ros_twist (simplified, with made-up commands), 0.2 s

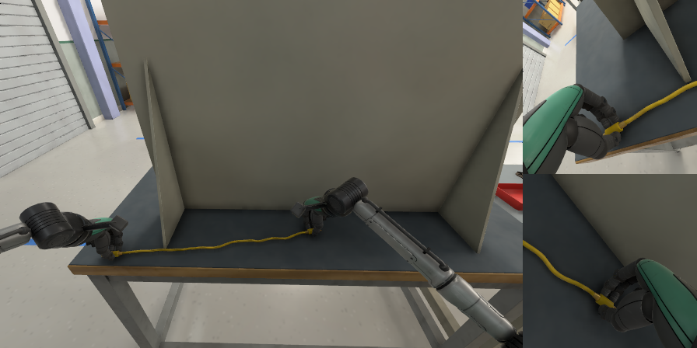R 582 -150 16, -2 -7 -100, 97 25 -4, 9, tips 16 36 124, 24 60 125, 6 60 125, -10 40 63, -21 39 57. L 503 387 16, -4 5 -100, -98 -18 3, 9, tips 15 -35 124, 24 -59 125, 6 -59 125, -10 -40 62, -21 -39 56. Base. Head 0 28. Camera 133 0 498, 84 0 -54, 0 -100 0

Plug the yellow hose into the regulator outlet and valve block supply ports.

right_twist: {linear: {x: -0.012, y: -0.003, z: 0.056}, angular: {x: 0.00, y: 0.00, z: 0.00}}
right_gripper: {position: 0.000}
right_thumb: {thumb_x: 0.000, thumb_y: 0.000, thumb_z: 0.000}
right_index: {index_x: 0.000, index_y: 0.000, index_z: 0.000}
right_middle: {middle_x: 0.000, middle_y: 0.000, middle_z: 0.000}
right_ring: {ring_x: 0.000, ring_y: 0.000, ring_z: -0.007}
right_little: {little_x: 0.001, little_y: 0.000, little_z: -0.005}
left_twist: {linear: {x: -0.005, y: -0.004, z: 0.061}, angular: {x: 0.00, y: 0.00, z: 0.00}}
left_gripper: {position: 0.000}
left_thumb: {thumb_x: 0.000, thumb_y: 0.000, thumb_z: 0.000}
left_index: {index_x: 0.000, index_y: 0.000, index_z: 0.000}
left_middle: {middle_x: 0.000, middle_y: 0.000, middle_z: 0.000}
left_ring: {ring_x: 0.000, ring_y: 0.001, ring_z: -0.009}
left_little: {little_x: -0.001, little_y: 0.000, little_z: -0.005}
cmd_vel: {linear: {x: 0.000, y: 0.000}, angular: {z: 0.00}}
head: {pan: 0.00, tilt: 0.00}
